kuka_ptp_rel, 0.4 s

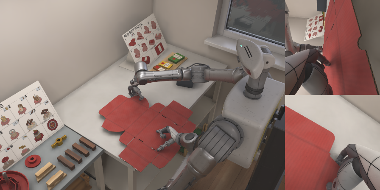R joints 55 29 -52 69 50 -82 53, 735 -178 21, -41 8 -91, 89 -16 -42, 24, tips 15 22 122, 17 78 124, 7 47 80, -11 43 72. L joints 17 23 -80 115 -44 -80 23, 444 19 10, 67 40 -63, -60 79 -13, 75, tips 9 11 133, 16 -114 134, 7 -47 80, -11 -43 72. Torso joints 763. Base. Camera -108 976 1257, 44 -63 -64, -82 -58 1

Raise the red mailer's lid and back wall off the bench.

R: PTP_REL {A1 -0.24, A2 0.57, A3 0.29, A4 1.62, A5 0.00, A6 -0.88, A7 0.61}
R: GRIP(23.8)
L: PTP_REL {A1 1.18, A2 -0.64, A3 2.30, A4 3.11, A5 9.99, A6 -2.93, A7 -3.85}
L: GRIP(72.3)
L: SET_thumb({thumb_x 0.1, thumb_y -0.9, thumb_z 0.2})
L: SET_index({index_x 0.8, index_y 1.2, index_z 0.5})
